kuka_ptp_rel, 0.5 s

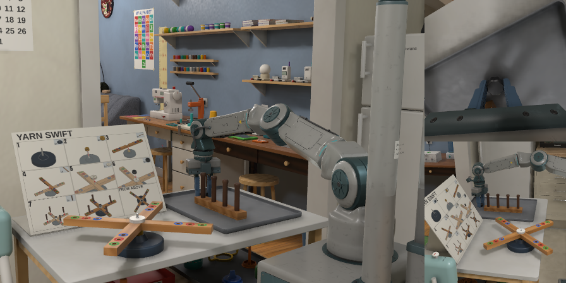R joints 22 73 43 40 138 -78 30, 761 -116 861, -1 0 -100, -42 -91 1, 30. Torso joints 497. Camera -580 978 1310, 75 -64 -15, -64 -76 1

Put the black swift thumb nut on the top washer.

PTP_REL {A1 0.16, A2 -2.59, A3 1.44, A4 -0.55, A5 -0.03, A6 -3.35, A7 -4.85}
GRIP(20.0)
